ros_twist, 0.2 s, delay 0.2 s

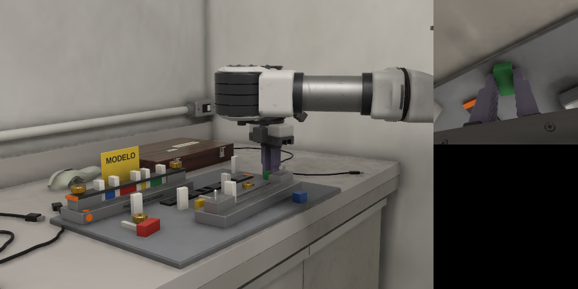R 729 -98 31, 1 0 -100, -99 14 -1, 19. Camera -52 834 317, 71 -68 -18, -69 -72 -2

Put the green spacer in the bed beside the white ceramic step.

twist: {linear: {x: -0.071, y: 0.137, z: 0.080}, angular: {x: 0.00, y: 0.00, z: 0.17}}
gripper: {position: 0.010}
